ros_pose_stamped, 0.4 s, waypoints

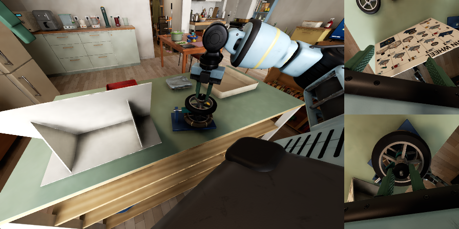R 456 -392 157, -1 1 -100, -88 -47 0, 30. L 637 63 390, 18 -22 -96, -77 -64 0, 110. Base. Camera 202 -48 430, 59 -43 -68, -59 -81 0
right_pose: {position: {x: 0.4559, y: -0.3922, z: 0.1574}, orientation: {x: -0.857, y: 0.515, z: 0.005, w: 0.002}}
right_gripper: {position: 0.0305}
left_pose: {position: {x: 0.6374, y: 0.0635, z: 0.3904}, orientation: {x: 0.897, y: -0.418, z: 0.132, w: 0.063}}
left_gripper: {position: 0.1100}
base: {forward: 0.0000, left: 0.0000, turn_left: 0.000}

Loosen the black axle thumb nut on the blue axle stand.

right_pose: {position: {x: 0.4569, y: -0.3939, z: 0.1574}, orientation: {x: -0.993, y: 0.118, z: 0.002, w: 0.004}}
right_gripper: {position: 0.0003}
left_pose: {position: {x: 0.6374, y: 0.0633, z: 0.3902}, orientation: {x: 0.897, y: -0.418, z: 0.132, w: 0.063}}
base: {forward: 0.0001, left: 0.0000, turn_left: 0.000}
